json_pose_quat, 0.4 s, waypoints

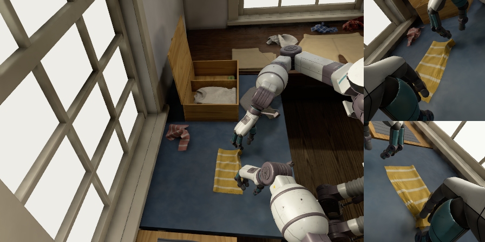R 586 -126 66, -2 1 -100, 81 59 -1, 28, tips 21 33 153, 30 82 155, 6 82 154. L 566 130 66, 0 1 -100, -77 64 0, 29, tips 21 -33 153, 30 -82 155, 6 -82 154. Base. Camera 633 882 1156, 18 -72 -67, -98 -14 -11
{"right": {"position": [0.586, -0.126, 0.066], "rotation": [0.009, -0.454, -0.891, 0.001], "gripper": 0.028, "thumb": [0.021, 0.033, 0.153], "index": [0.030, 0.082, 0.155], "middle": [0.006, 0.082, 0.154]}, "left": {"position": [0.566, 0.130, 0.066], "rotation": [0.003, -0.425, 0.905, 0.001], "gripper": 0.029, "thumb": [0.021, -0.033, 0.153], "index": [0.030, -0.082, 0.155], "middle": [0.006, -0.082, 0.154]}, "base": [0.000, 0.000, 0.000]}

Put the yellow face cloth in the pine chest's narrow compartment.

{"right": {"position": [0.592, -0.118, 0.070], "rotation": [0.005, -0.435, -0.901, 0.000], "gripper": 0.039, "thumb": [0.021, 0.026, 0.153], "index": [0.030, 0.089, 0.155], "middle": [0.006, 0.089, 0.154]}, "left": {"position": [0.565, 0.137, 0.071], "gripper": 0.038, "thumb": [0.021, -0.027, 0.153], "index": [0.030, -0.088, 0.155], "middle": [0.006, -0.088, 0.154]}}
